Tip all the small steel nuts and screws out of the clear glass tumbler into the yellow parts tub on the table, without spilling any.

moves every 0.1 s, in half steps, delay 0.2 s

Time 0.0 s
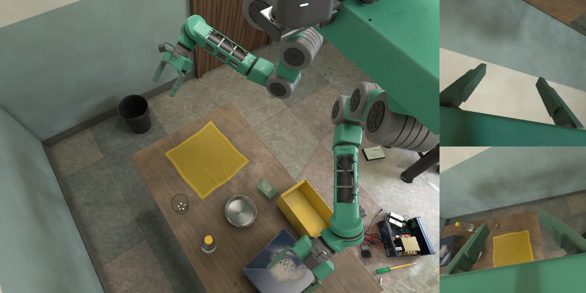C563 R452720423451564442433515573104e565693414 L556730251435552445566504425104e616689378

hold
B500497502
B501491507
B502481514
B503471520
B503463526
B504455533
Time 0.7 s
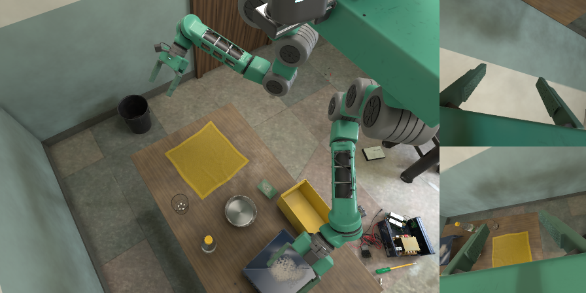C563 R446720424453564440430515570104e559693419 L556730256437552443569504428104e611689386

B506448538
B507442542
B508437546
B508435548
B508432549
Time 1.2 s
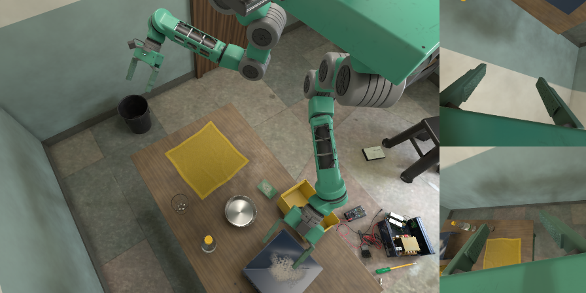C563 R421720426462565434421514559104e533693438 L555730277446552434579504438104e590689413

B508432549
B508432549
B508434548
B508437546
B507442543
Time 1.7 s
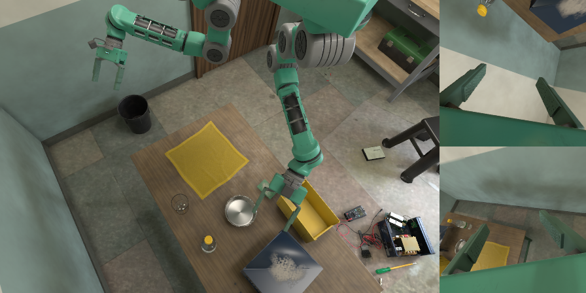C563 R389720424475565428411514544104e498693456 L548730302459552425589504454104e558689442

B506447538
B505454533
B504463527
B503471522
B502480515
